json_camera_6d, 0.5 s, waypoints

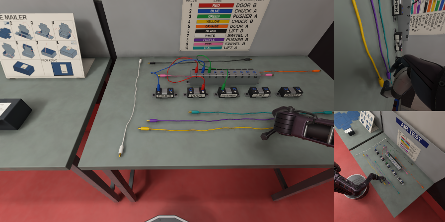R 464 49 616, 70 47 54, 1 -76 65, 15, tips 14 20 90, 14 59 91, 5 37 62, -8 33 56, -18 33 50. Base. Head 0 50. Camera 532, 0 -64 -77
{"arm": {"position": [0.464, 0.049, 0.616], "rotation": [-0.718, 0.444, 0.536, 0.011, -0.764, 0.646], "gripper": 0.015, "thumb": [0.014, 0.020, 0.090], "index": [0.014, 0.059, 0.091], "middle": [0.005, 0.037, 0.062], "ring": [-0.008, 0.033, 0.056], "little": [-0.018, 0.033, 0.050]}, "base": [0.000, 0.000, 0.000], "head": [0.000, 0.872]}

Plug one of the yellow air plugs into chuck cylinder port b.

{"arm": {"position": [0.488, 0.067, 0.637], "rotation": [-0.718, 0.437, 0.541, 0.020, -0.764, 0.645], "gripper": 0.016, "thumb": [0.014, 0.019, 0.090], "index": [0.014, 0.059, 0.091], "middle": [0.005, 0.037, 0.062], "ring": [-0.008, 0.033, 0.056], "little": [-0.017, 0.033, 0.050]}, "base": [0.000, 0.000, 0.000], "head": [0.002, 0.873]}
